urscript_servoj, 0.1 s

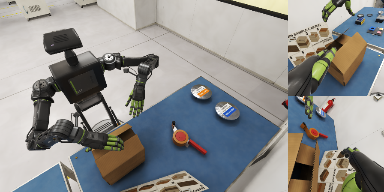R joints 75 24 -40 86 70 -88 -18, 571 -91 1160, 21 0 -98, 46 88 10, 96, tips 16 -36 107, 21 130 107, 4 130 108, -12 131 105, -31 125 83. L joints 71 64 -47 119 103 -77 32, 386 165 1135, -30 -32 -90, -85 53 10, 29, tips 56 -104 74, 27 -144 97, 4 -153 102, -18 -144 98, -39 -120 89. Torso joints 461. Base. Camera 922 -93 1851, -55 37 -75, 59 81 -3
servoj([1.3072, 0.4236, -0.6910, 1.5071, 1.2234, -1.5296, -0.3090]) # right
rq_move(0) # right
set_thumb([0.016, -0.036, 0.107]) # right
set_index([0.021, 0.130, 0.107]) # right
set_middle([0.004, 0.130, 0.108]) # right
set_ring([-0.012, 0.131, 0.105]) # right
set_little([-0.031, 0.125, 0.083]) # right
servoj([1.2344, 1.1145, -0.8212, 2.0759, 1.7957, -1.3526, 0.5602]) # left
rq_move(177) # left
set_thumb([0.056, -0.104, 0.074]) # left
set_index([0.027, -0.144, 0.097]) # left
set_middle([0.004, -0.153, 0.102]) # left
set_ring([-0.018, -0.144, 0.098]) # left
set_little([-0.039, -0.120, 0.089]) # left
set_torso([0.461])
set_base([0.000, 0.000, 0.0000])

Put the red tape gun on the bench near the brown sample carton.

servoj([1.3065, 0.4211, -0.6922, 1.5072, 1.2218, -1.5278, -0.3076]) # right
set_middle([0.004, 0.131, 0.108]) # right
set_ring([-0.013, 0.132, 0.104]) # right
set_little([-0.032, 0.125, 0.083]) # right
servoj([1.2326, 1.1180, -0.8195, 2.0754, 1.7990, -1.3515, 0.5582]) # left
rq_move(178) # left
set_index([0.026, -0.143, 0.097]) # left
set_ring([-0.018, -0.145, 0.098]) # left
set_little([-0.040, -0.123, 0.085]) # left
set_base([0.013, 0.032, 0.0078])
